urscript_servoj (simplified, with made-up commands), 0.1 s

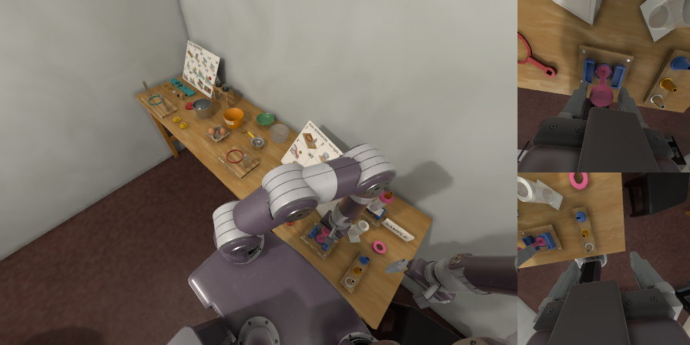R joints 10 19 28 117 0 16 -10, 355 -241 1052, 0 0 -100, 0 -100 0, 94. L joints -29 46 27 97 0 9 29, 370 17 929, -1 0 -100, -1 -100 0, 57. Torso joints 870. Base. Camera -7 49 1734, 40 40 -83, 71 -71 0
right: servoj([0.1734, 0.3229, 0.4954, 2.0438, -0.0040, 0.2797, -0.1697])
right: rq_move(0)
left: servoj([-0.5049, 0.8077, 0.4786, 1.6951, -0.0023, 0.1658, 0.5004])
left: rq_move(100)
set_torso([0.870])
set_base([0.000, 0.000, 0.0000])

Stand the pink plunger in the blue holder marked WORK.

left: rq_move(73)
